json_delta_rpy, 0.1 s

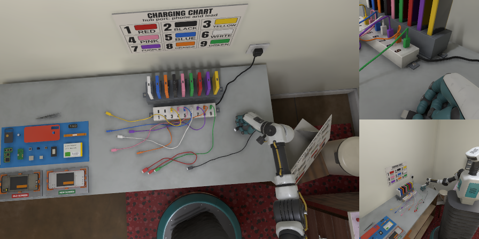R 509 -421 821, 2 48 -88, 100 2 3, 0, tips 21 38 103, 19 57 108, 7 44 74, -10 40 66, -22 39 60. Base. Camera 465 -107 2091, 15 -7 -99, -44 -90 -1

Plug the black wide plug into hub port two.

{"arm": {"thumb": {"thumb_x": 0.5, "thumb_y": 4.8, "thumb_z": -1.8}, "index": {"index_x": 1.1, "index_y": -4.4, "index_z": -2.3}, "middle": {"middle_x": 0.0, "middle_y": 0.0, "middle_z": -1.9}, "ring": {"ring_x": 0.0, "ring_y": 0.0, "ring_z": -1.9}, "little": {"little_x": 0.4, "little_y": 0.0, "little_z": -1.0}}}
